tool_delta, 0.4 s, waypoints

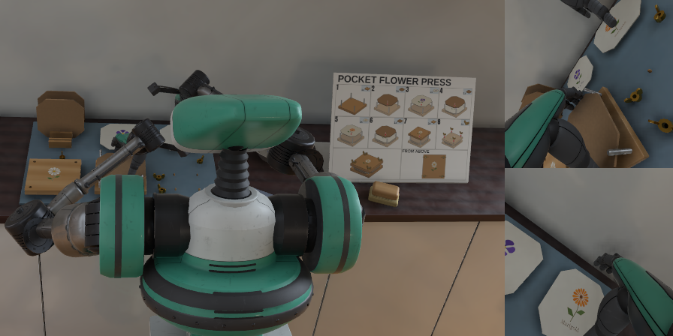R -61 1126 1670, 0 100 -1, -14 1 99, 96, tips 15 -28 114, 21 121 115, 4 122 115, -13 123 112, -29 119 90. L -186 1140 1467, -32 95 -1, 13 3 -99, 96, tips 15 20 118, 21 -116 118, 4 -115 120, -13 -112 118, -28 -108 99. Base. Camera 1184, 7 60 80, 99 -12 0

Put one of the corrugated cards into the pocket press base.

R500500500t500499500i500500500m500500500r500500499l500500500 L504500512t500493503i500509503m500502501r500500500l500500500
